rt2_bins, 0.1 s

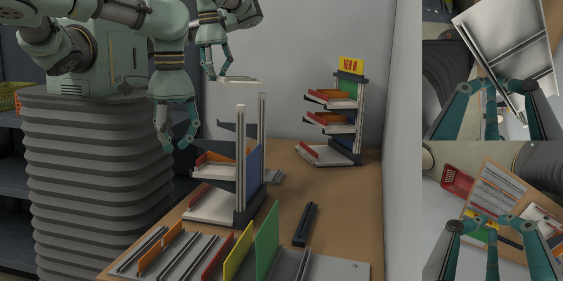R 405 -319 1029, 2 -2 -100, -1 100 -2, 21, tips 0 -19 147, 16 10 146, -16 9 146. L 335 121 1118, 12 1 -99, 82 56 10, 5, tips 0 17 146, 6 -5 146, -4 -5 147. Base. Camera 784 -1091 1260, -34 90 -25, 93 36 0

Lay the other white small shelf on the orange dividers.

0 128 128 128 128 128 128 216 128 128 128 128 128 128 128 128 128 129 116 119 130 127 114 218 128 128 128 128 128 128 128 128 128 128 128 128
